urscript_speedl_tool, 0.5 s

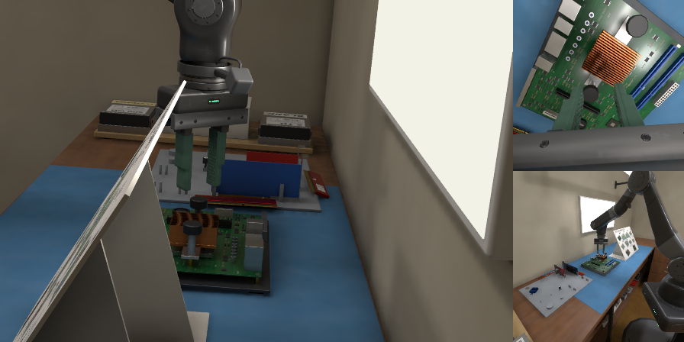R -52 301 1073, 1 100 1, -80 1 -60, 35. Base. Camera 1171, 2 26 97, 100 -7 0

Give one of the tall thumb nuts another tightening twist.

speedl(in_tool([-0.033, -0.028, 0.016, 0.00, -0.01, -1.11]), a=5)
rq_move(173)
set_base([0.000, 0.000, 0.000])
